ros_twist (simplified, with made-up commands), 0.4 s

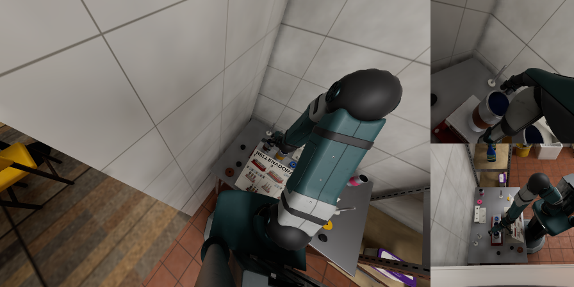R 503 -28 199, 5 11 -99, 96 -27 2, 91, tips 15 -7 124, 24 100 126, 6 99 125. Base. Camera 5 189 931, 49 12 -86, 24 -97 0

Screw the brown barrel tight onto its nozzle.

twist: {linear: {x: 0.008, y: 0.011, z: 0.031}, angular: {x: -0.01, y: 0.50, z: 0.14}}
gripper: {position: 0.091}
thumb: {thumb_x: 0.000, thumb_y: 0.000, thumb_z: 0.000}
index: {index_x: 0.000, index_y: 0.000, index_z: 0.000}
middle: {middle_x: 0.000, middle_y: 0.000, middle_z: 0.000}
cmd_vel: {linear: {x: 0.000, y: 0.000}, angular: {z: 0.000}}
